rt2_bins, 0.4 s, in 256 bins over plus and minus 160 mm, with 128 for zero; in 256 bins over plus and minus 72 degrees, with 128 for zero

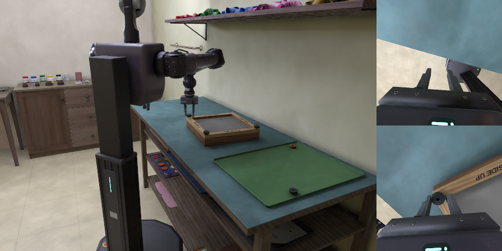R 517 -54 95, 0 0 -100, 41 -91 0, 39. L 434 233 118, 0 0 -100, -44 -90 0, 40. Base. Camera -944 -840 608, 83 45 -34, 48 -88 0

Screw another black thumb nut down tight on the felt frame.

0 128 129 128 128 127 209 166 128 128 128 128 128 128 162 128 128 128
